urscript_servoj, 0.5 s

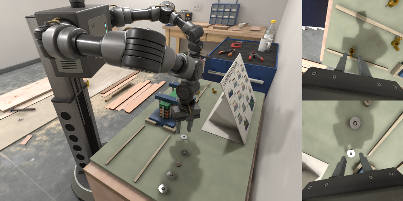R joints 96 27 -121 91 -61 5 42, 552 -250 68, 0 0 -100, -94 -35 0, 40. L joints 96 25 -126 70 -60 15 -59, 621 305 78, 0 0 -100, -30 -96 0, 32. Torso joints 780. Base. Camera 498 -843 600, -12 83 -54, 99 13 -2
servoj([1.6673, 0.4783, -2.1165, 1.5803, -1.0667, 0.0840, 0.7382]) # right
rq_move(162) # right
servoj([1.6755, 0.4383, -2.1911, 1.2282, -1.0498, 0.2688, -1.0374]) # left
rq_move(182) # left
set_torso([0.780])
set_base([0.000, 0.000, 0.0000])

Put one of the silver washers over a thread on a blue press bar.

servoj([1.6376, 0.4518, -2.1248, 1.5323, -1.0485, 0.0793, 0.7328]) # right
servoj([1.6769, 0.4389, -2.1905, 1.2315, -1.0507, 0.2675, -1.0356]) # left
set_base([0.000, 0.000, -0.0001])
